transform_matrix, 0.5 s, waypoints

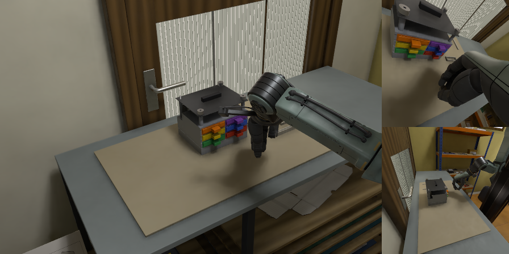R 439 113 71, 0 0 -100, 87 -49 0, 8, tips 19 41 149, 31 68 149, 8 68 149, -13 51 68. Base. Camera -287 491 654, 82 -22 -53, -29 -95 -6
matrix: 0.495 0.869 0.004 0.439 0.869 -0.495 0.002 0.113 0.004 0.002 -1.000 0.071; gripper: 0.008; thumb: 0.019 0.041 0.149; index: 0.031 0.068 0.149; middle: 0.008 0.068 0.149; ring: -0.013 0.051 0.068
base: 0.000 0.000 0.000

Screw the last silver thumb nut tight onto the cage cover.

matrix: -0.072 0.997 0.002 0.507 0.997 0.072 -0.002 0.165 -0.002 0.002 -1.000 0.161; gripper: 0.000; thumb: 0.020 0.053 0.145; index: 0.029 0.062 0.147; middle: 0.007 0.064 0.147; ring: -0.013 0.051 0.067
